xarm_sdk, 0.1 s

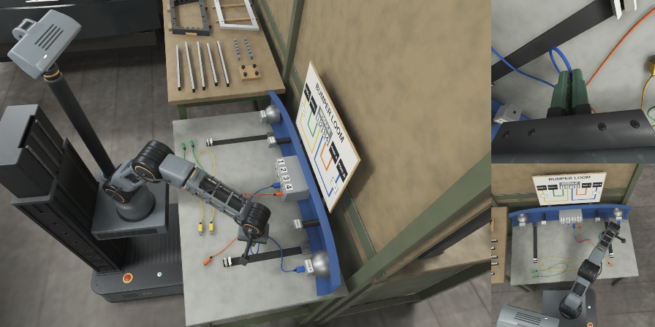R 499 -258 84, -2 5 -100, -97 24 3, 4. Base. Camera 401 -647 1092, 10 57 -81, 99 -13 3
arm.set_servo_cartesian([499.5, -258.3, 84.1, 178.1, 2.3, -104.2])
arm.set_gripper_position(34)
base.move(0.0, 0.0, 0.0)

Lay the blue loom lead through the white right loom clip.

arm.set_servo_cartesian([493.4, -264.1, 87.0, 178.0, 1.2, -120.7])
arm.set_gripper_position(57)
base.move(0.2, 0.0, 0.0)
